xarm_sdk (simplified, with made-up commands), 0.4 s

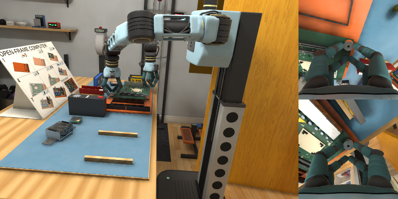R 302 -130 56, -6 5 -100, -65 -76 0, 20, tips 18 -17 131, 19 18 131, -19 7 128, -19 -7 128. L 494 36 56, 2 -8 -100, 98 21 0, 20, tips 18 18 131, 19 -18 131, -19 -7 128, -19 7 128. Base. Camera 289 1030 396, 1 -94 -35, -100 -4 6
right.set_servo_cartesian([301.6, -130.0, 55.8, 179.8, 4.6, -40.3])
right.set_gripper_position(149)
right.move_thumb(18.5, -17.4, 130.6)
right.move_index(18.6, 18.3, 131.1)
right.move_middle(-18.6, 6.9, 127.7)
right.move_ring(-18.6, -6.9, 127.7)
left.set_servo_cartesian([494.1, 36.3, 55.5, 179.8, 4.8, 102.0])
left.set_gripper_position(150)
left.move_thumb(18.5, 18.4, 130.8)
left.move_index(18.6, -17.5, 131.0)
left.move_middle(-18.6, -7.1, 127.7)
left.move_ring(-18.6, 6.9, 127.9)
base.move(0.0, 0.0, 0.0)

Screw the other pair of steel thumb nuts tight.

right.set_servo_cartesian([304.2, -126.5, 56.2, 180.0, 4.9, -54.1])
right.set_gripper_position(193)
right.move_thumb(18.5, -20.2, 130.4)
right.move_index(18.6, 20.9, 131.1)
right.move_middle(-18.6, 9.9, 127.7)
right.move_ring(-18.6, -10.8, 127.5)
left.set_servo_cartesian([489.9, 35.5, 56.0, 179.9, 4.8, 88.3])
left.set_gripper_position(200)
left.move_thumb(18.5, 21.4, 130.7)
left.move_index(18.6, -20.5, 131.0)
left.move_middle(-18.6, -10.6, 127.7)
left.move_ring(-18.6, 10.4, 127.8)
base.move(0.0, 0.1, 0.0)
